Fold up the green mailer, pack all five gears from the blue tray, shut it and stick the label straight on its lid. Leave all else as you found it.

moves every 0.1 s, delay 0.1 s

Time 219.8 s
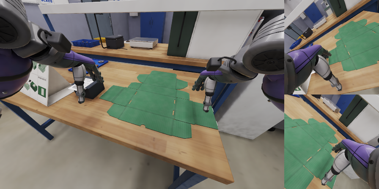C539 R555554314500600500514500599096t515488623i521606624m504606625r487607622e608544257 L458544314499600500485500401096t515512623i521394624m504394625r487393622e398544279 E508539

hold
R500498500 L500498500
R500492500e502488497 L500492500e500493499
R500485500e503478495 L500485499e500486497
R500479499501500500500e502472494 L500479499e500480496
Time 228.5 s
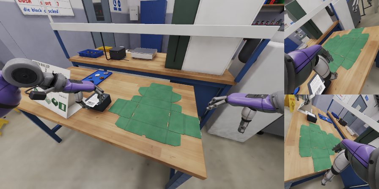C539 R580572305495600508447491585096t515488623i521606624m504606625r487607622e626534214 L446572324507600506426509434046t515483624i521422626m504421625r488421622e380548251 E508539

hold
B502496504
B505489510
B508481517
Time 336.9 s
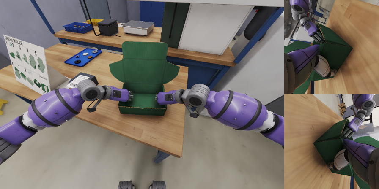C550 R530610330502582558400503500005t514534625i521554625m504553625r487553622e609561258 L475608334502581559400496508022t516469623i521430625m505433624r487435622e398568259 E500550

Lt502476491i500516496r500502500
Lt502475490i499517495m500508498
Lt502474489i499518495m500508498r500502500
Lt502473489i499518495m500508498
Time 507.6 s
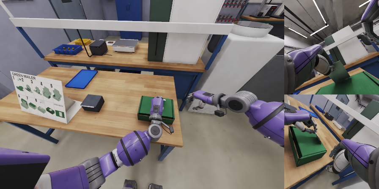C547 R574610331492598515455483588031t515524624i521570625m504570625r488570621e620556236 L530614342523553581499584445000t517458622i517449624m506455563r490456556e454604250 E507547

L500513493
L499513493501500500500e496500500
L498513492
L498512492
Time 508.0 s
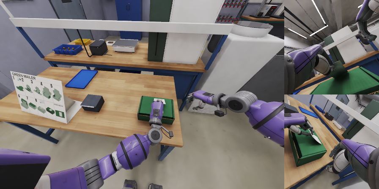C547 R574610331492598515455483588031t515524624i521570625m504570625r488570621e620556236 L529619339523552582499584446000t517458622i517449624m506455563r490456556e453604249 E507547

L499508495
hold
hold
hold
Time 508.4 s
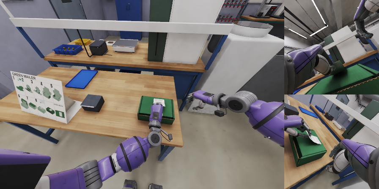C547 R574610331492598515455483588031t515524624i521570625m504570625r488570621e620556236 L529621338523553582499584446000t517458622i517449624m506455563r490456556e453605249 E507547

hold
hold
L501499500
hold
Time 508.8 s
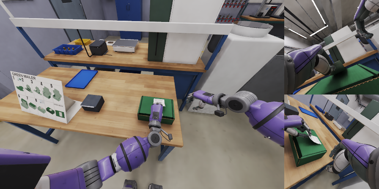C547 R574610331492598515455483588031t515524624i521570625m504570625r488570621e620556236 L529620338523553582499584446000t517458622i517449624m506455563r490456556e453605249 E507547

hold
hold
L500500499500501500500
L500500497500502500500
L500500497500502500500
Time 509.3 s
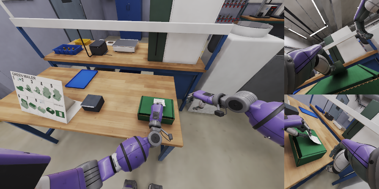C547 R574610331492598515455483588031t515524624i521570625m504570625r488570621e620556236 L530620337524553582498584446000t517458622i517449624m506455563r490456556e452605248 E507547

L500500497500502500500
hold
hold
hold
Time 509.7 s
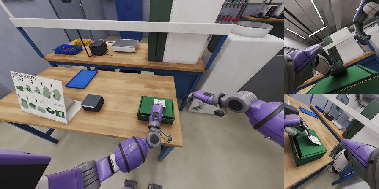C547 R574610331492598515455483588031t515524624i521570625m504570625r488570621e620556236 L530620337525553581497584446000t517458622i517449624m506455563r490456556e451605248 E507547

R492502507499493499500t500499500i500501500m500502500r500502500 L500503499
R485504514498485497500 L499507497
R481504518497481496500t500499500i500501500m500501500 L499509497
R481503517497481496500 L499509498
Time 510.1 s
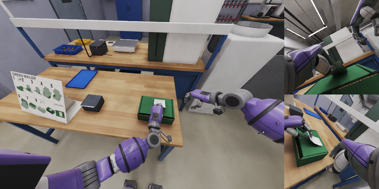C547 R570612336493599512440487579033t515523624i521571625m504572625r488572621e616559244 L529623336525553581497584446000t518458622i517449624m506455563r490456556e451605248 E507547

R480503517497481496500 L500509498
R480504517497481496500 L500508498t504485494
R481504517497481497500
R480504517498481497500
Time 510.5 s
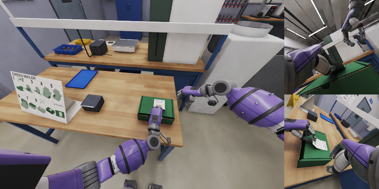C547 R562613342495600506422493562034t515523624i521571625m504572625r488572621e608562259 L529625335525552581498584446000t517458622i517449624m506455563r490456556e451605248 E507547

R481504517498482496500 L500501500
R481504516497481496500
R481504517497481496500
R482504516498483496500
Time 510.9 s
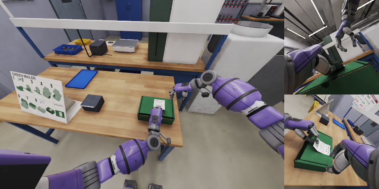C547 R554615349499600501408499538034t515523624i521571625m504572625r488572621e595562273 L529626335525553581498584446000t517458622i517448624m506455563r490456556e452605248 E507547

R489502509499490497500
R496500503
hold
R500500500500500500500 L500500500
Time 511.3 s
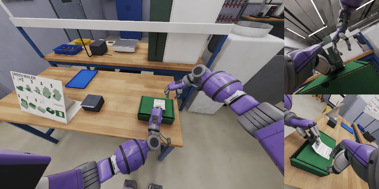C547 R550616352502600500404502526034t515523624i521571625m504572625r488572621e590561278 L529626335525553581497584446000t517458622i517448624m506455563r490456556e451605248 E507547

hold
R498500501
R486502502e496499504
R473504504e489500508
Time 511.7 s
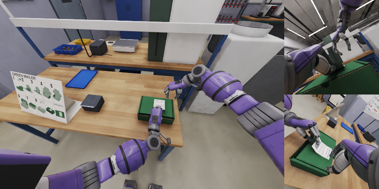C547 R548616352502600500404502526034t515523624i521571625m504572625r488572621e589561279 L529626335525553581497584446000t517458622i517448624m506455563r490456556e451605248 E507547

R465506504
R466507504
R472515503
R479521503
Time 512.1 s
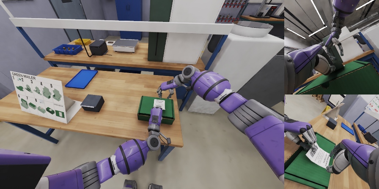C547 R536619354502600499404503526034t515523624i521571625m504572625r488572621e582563282 L529626335525553581497584446000t517458622i517448624m506455563r490456556e452605248 E507547

R488523502
R496520501
R500517500
R501513499
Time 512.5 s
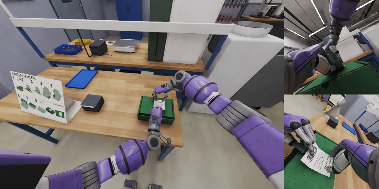C547 R532628354502600499404503526034t515523624i521571625m504572625r488572621e576566283 L529626335525553581497584446000t517458622i517448624m506455563r490456556e452605248 E507547

R500508500
hold
Ri500502501m500502501
hold
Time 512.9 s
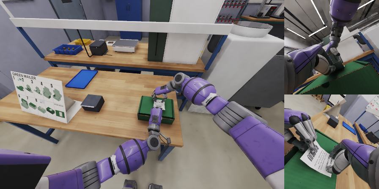C547 R531629355501600500404501526033t515522624i521570625m504570624r488572621e576566283 L529626335525553581497584446000t517458622i517448624m506455563r490456556e452605248 E507547

hold
Ri499503501m500503502 Lt502492497i501507497
Rm500504502 Lt500499500i500501500
Ri499504501 Lt500501500i500499500
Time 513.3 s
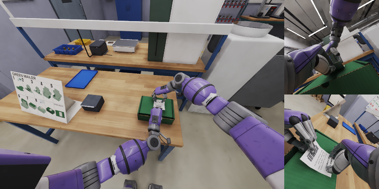C547 R531629355501600500403501526033t515522624i521570625m504570625r488572621e576566283 L529626335525553581497584446000t517459623i517448624m506455563r490456556e452605248 E507547

Lt500502500i500498500
Rm500505502
Ri500505501
hold
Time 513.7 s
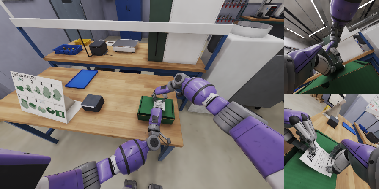C547 R531629355501600500403501526033t515522624i521570625m504570625r488572621e576566283 L529626335525553581497584446000t517461623i517446624m506455563r490456556e451605248 E507547

Rm501505502
Ri499505501m501506502 Lt501500500
Ri499506501
L500500500t501501500
Rm500506502 L500500497
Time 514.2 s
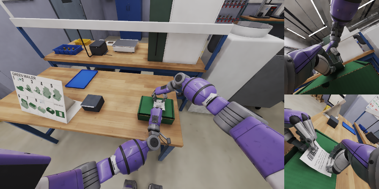C547 R531629355501600500404501526034t515522624i521571625m504571625r488572621e576566283 L529626335525553581497584446000t517461623i517446624m506455563r490456556e451605248 E507547

L499500494
L499499490t501499499
L498499484
Ri500505501 L498498478500501500500t502497499
